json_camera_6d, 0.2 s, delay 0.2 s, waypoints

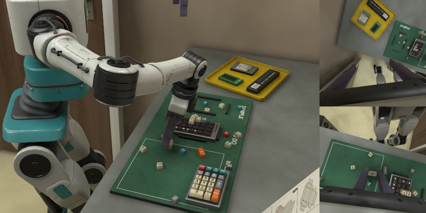R 20 96 1217, -26 80 55, 19 -52 83, 33. L 73 -367 1492, -1 85 53, 15 52 -84, 128. Base. Camera 1580, 1 -85 -53
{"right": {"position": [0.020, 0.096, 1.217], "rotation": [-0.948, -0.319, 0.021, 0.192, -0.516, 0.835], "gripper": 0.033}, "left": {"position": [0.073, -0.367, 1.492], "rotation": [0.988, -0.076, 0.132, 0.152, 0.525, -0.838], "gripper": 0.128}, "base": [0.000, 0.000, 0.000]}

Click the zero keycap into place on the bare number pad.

{"right": {"position": [0.024, 0.081, 1.221], "rotation": [-0.843, -0.472, 0.258, 0.486, -0.460, 0.743], "gripper": 0.025}, "left": {"position": [0.073, -0.366, 1.492], "rotation": [0.988, -0.075, 0.133, 0.153, 0.525, -0.837], "gripper": 0.128}, "base": [-0.001, 0.000, 0.000]}
